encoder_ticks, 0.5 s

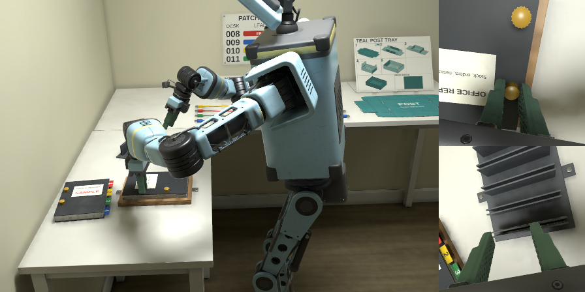R joints 58 19 -53 107 -144 97 66, 485 -53 985, 41 17 -90, -5 -98 -21, 45. L joints 73 53 -77 101 -107 84 -122, 443 295 904, 0 0 -100, -19 98 0, 18. Torso joints 508. Base. Camera -191 1502 1692, 26 -86 -43, -96 -28 -2
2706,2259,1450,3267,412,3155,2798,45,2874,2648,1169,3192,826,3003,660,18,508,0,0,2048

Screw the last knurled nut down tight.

2706,2259,1450,3267,412,3154,2798,45,2897,2650,1139,3190,836,2990,219,0,508,0,0,2048
